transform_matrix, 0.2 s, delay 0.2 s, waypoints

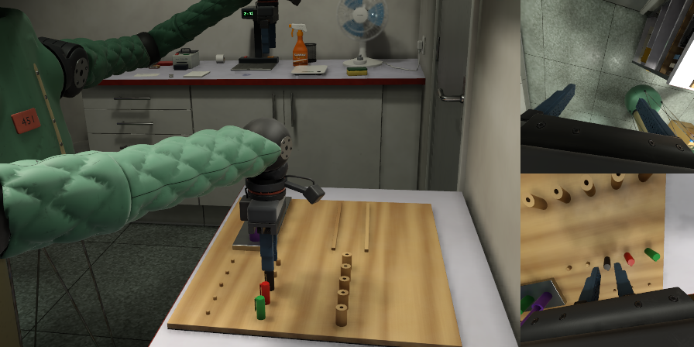R 678 -200 73, 0 0 -100, 0 -100 0, 26. L 538 692 320, 0 0 -100, 0 -100 0, 110. Base. Camera 842 -1094 555, -18 92 -34, 98 18 -4
right matrix: 1.000 -0.001 0.002 0.678 -0.001 -1.000 0.003 -0.200 0.002 -0.003 -1.000 0.073; gripper: 0.026
left matrix: 1.000 0.001 -0.002 0.538 0.001 -1.000 -0.001 0.692 -0.002 0.001 -1.000 0.320; gripper: 0.110
base: 0.000 0.000 0.000

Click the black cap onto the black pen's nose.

right matrix: 1.000 -0.010 -0.004 0.677 -0.010 -1.000 0.002 -0.199 -0.004 -0.002 -1.000 0.050
left matrix: 1.000 0.001 -0.001 0.538 0.001 -1.000 0.000 0.692 -0.001 0.000 -1.000 0.320
base: 0.000 0.000 -0.001
